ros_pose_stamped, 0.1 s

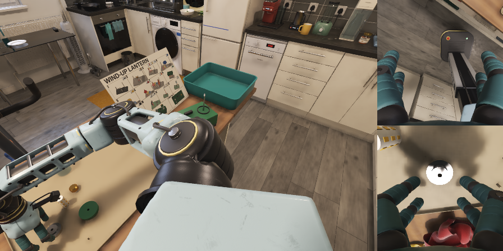R 507 -182 45, 5 6 -100, -76 65 0, 55, tips 19 -36 131, 19 35 131, -19 35 131, -19 -35 131. L 329 228 344, 0 0 -100, 0 -100 0, 112, tips 19 66 131, 19 -66 131, -19 -66 131, -19 66 131. Base. Head -83 44. Camera 64 -81 623, 9 -72 -69, -99 -12 0
right_pose: {position: {x: 0.5072, y: -0.1822, z: 0.0449}, orientation: {x: -0.416, y: 0.908, z: 0.018, w: 0.037}}
right_gripper: {position: 0.0548}
right_thumb: {thumb_x: 0.0185, thumb_y: -0.0356, thumb_z: 0.1313}
right_index: {index_x: 0.0186, index_y: 0.0354, index_z: 0.1310}
right_middle: {middle_x: -0.0186, middle_y: 0.0351, middle_z: 0.1310}
right_ring: {ring_x: -0.0186, ring_y: -0.0348, ring_z: 0.1310}
left_pose: {position: {x: 0.3287, y: 0.2276, z: 0.3441}, orientation: {x: 1.000, y: 0.000, z: -0.001, w: 0.000}}
left_gripper: {position: 0.1117}
left_thumb: {thumb_x: 0.0186, thumb_y: 0.0661, thumb_z: 0.1310}
left_index: {index_x: 0.0186, index_y: -0.0661, index_z: 0.1310}
left_middle: {middle_x: -0.0186, middle_y: -0.0661, middle_z: 0.1310}
left_ring: {ring_x: -0.0186, ring_y: 0.0661, ring_z: 0.1310}
base: {forward: 0.0000, left: 0.0000, turn_left: 0.000}
head: {pan: -1.450, tilt: 0.767}

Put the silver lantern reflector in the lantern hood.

right_pose: {position: {x: 0.5074, y: -0.1831, z: 0.0293}, orientation: {x: -0.416, y: 0.908, z: 0.018, w: 0.037}}
right_gripper: {position: 0.0545}
right_index: {index_x: 0.0186, index_y: 0.0358, index_z: 0.1307}
right_middle: {middle_x: -0.0186, middle_y: 0.0351, middle_z: 0.1309}
right_ring: {ring_x: -0.0186, ring_y: -0.0346, ring_z: 0.1306}
left_pose: {position: {x: 0.3286, y: 0.2276, z: 0.3442}, orientation: {x: 1.000, y: 0.000, z: 0.000, w: 0.000}}
head: {pan: -1.448, tilt: 0.766}
